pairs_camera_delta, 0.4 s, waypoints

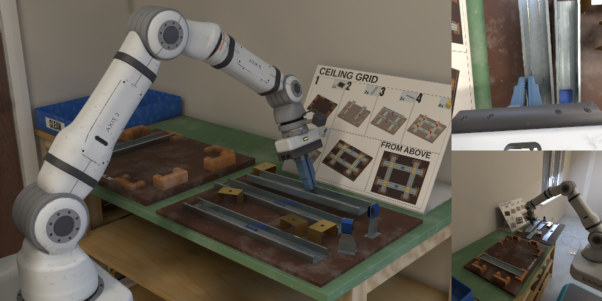R 197 78 1494, 28 96 7, -70 26 -67, 4. Camera 1471, -3 -94 -33

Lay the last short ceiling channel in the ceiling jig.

position x=-94 y=-60 z=+47 rotation rx=-0.7 ry=-23.7 rz=-7.3 grip=-4
